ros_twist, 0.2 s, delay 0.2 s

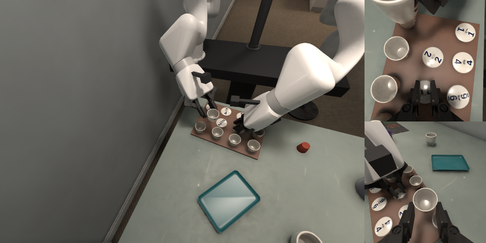R 580 -149 106, 54 64 -54, 77 -64 0, 36. L 573 -25 45, 2 -47 -88, -100 -4 0, 16. Camera 943 -96 560, -52 -22 -82, -29 95 -7

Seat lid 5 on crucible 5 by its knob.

right_twist: {linear: {x: 0.000, y: 0.000, z: 0.000}, angular: {x: 0.00, y: 0.00, z: 0.00}}
right_gripper: {position: 0.030}
left_twist: {linear: {x: 0.000, y: 0.000, z: 0.000}, angular: {x: 0.00, y: 0.00, z: 0.00}}
left_gripper: {position: 0.000}
